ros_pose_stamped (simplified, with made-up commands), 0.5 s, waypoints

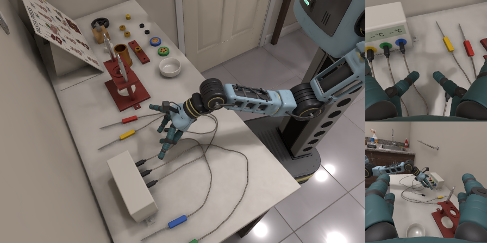R 542 -240 347, 13 99 -7, 97 -11 20, 112, tips 19 -66 131, 19 66 131, -19 66 131, -19 -66 131. L 665 171 88, 78 -1 -62, -1 -100 0, 112, tips 19 92 115, 19 -92 115, -19 -20 131, -19 20 131. Base. Camera 647 591 757, -8 -55 -83, -97 22 -5
right_pose: {position: {x: 0.5424, y: -0.2398, z: 0.3473}, orientation: {x: -0.498, y: -0.535, z: -0.555, w: 0.397}}
right_gripper: {position: 0.1117}
right_thumb: {thumb_x: 0.0186, thumb_y: -0.0658, thumb_z: 0.1312}
right_index: {index_x: 0.0186, index_y: 0.0657, index_z: 0.1312}
right_middle: {middle_x: -0.0186, middle_y: 0.0657, middle_z: 0.1312}
right_ring: {ring_x: -0.0186, ring_y: -0.0657, ring_z: 0.1312}
left_pose: {position: {x: 0.6646, y: 0.1714, z: 0.0883}, orientation: {x: 0.901, y: -0.003, z: 0.433, w: 0.003}}
left_gripper: {position: 0.1117}
left_thumb: {thumb_x: 0.0186, thumb_y: 0.0923, thumb_z: 0.1151}
left_index: {index_x: 0.0186, index_y: -0.0918, index_z: 0.1153}
left_middle: {middle_x: -0.0186, middle_y: -0.0198, middle_z: 0.1306}
left_ring: {ring_x: -0.0186, ring_y: 0.0202, ring_z: 0.1306}
base: {forward: 0.0000, left: 0.0000, turn_left: 0.000}

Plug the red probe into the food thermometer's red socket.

right_pose: {position: {x: 0.5427, y: -0.2398, z: 0.3471}, orientation: {x: -0.499, y: -0.535, z: -0.555, w: 0.396}}
left_pose: {position: {x: 0.6249, y: 0.1170, z: 0.0494}, orientation: {x: 0.889, y: -0.129, z: 0.435, w: 0.062}}
left_thumb: {thumb_x: 0.0186, thumb_y: 0.0921, thumb_z: 0.1146}
left_index: {index_x: 0.0186, index_y: -0.0918, index_z: 0.1156}
left_middle: {middle_x: -0.0186, middle_y: -0.0192, middle_z: 0.1299}
left_ring: {ring_x: -0.0186, ring_y: 0.0201, ring_z: 0.1306}
base: {forward: 0.0001, left: 0.0000, turn_left: 0.000}
